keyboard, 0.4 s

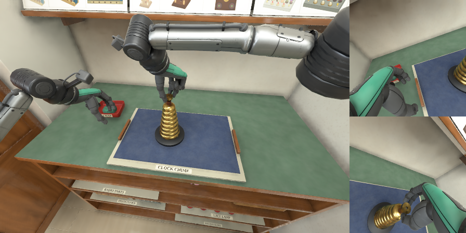R -19 265 393, 0 100 0, 58 0 81, 24, tips 14 27 124, 24 65 125, 7 66 125, -10 40 60, -22 40 54. L -244 338 379, 29 96 0, 5 -1 -100, 59, tips 15 -10 124, 24 -84 126, 6 -84 125, -10 -40 66, -21 -39 59. Base. Camera 483, 1 68 74, 100 -1 0

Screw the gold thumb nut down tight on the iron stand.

R> w1 q47 j1 z7 thumb 0 -4 0 index 0 5 0 middle 0 3 0 little 0 0 1
